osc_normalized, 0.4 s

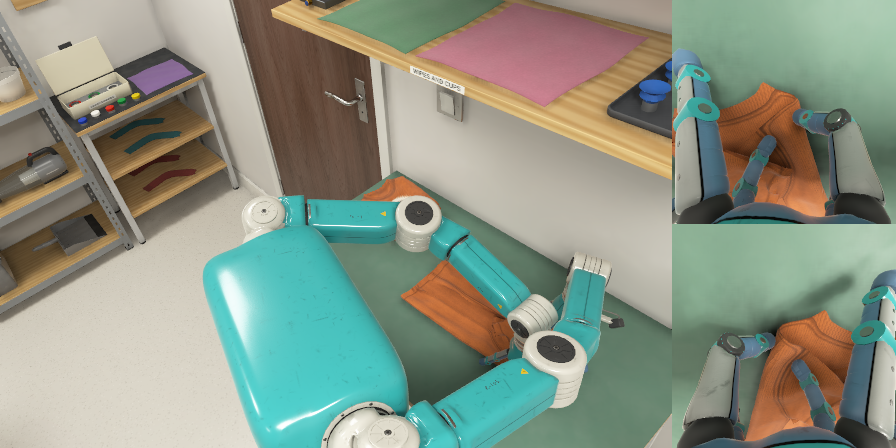R 566 -74 817, -11 3 -99, -97 19 12, 27, tips 0 -21 123, 93 0 112, 0 20 123, -90 0 113. L 441 -115 817, 7 1 -100, -69 -72 -6, 28, tips 0 21 123, 90 0 114, 0 -21 123, -93 0 111. Base. Camera -50 -576 1895, 20 70 -68, 91 -40 -14

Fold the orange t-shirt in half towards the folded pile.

[-0.003, 0.000, -0.030, 0.000, 0.000, 0.000, 0.56, 0.000, 0.000, 0.000, 0.000, 0.000, 0.000, 0.000, 0.000, 0.000, 0.000, 0.000, 0.000, -0.002, 0.000, -0.019, 0.000, 0.000, 0.000, 0.56, 0.000, 0.000, 0.000, 0.000, 0.000, 0.000, 0.000, 0.000, 0.000, 0.000, 0.000, 0.000, 0.000, 0.000, 0.000]
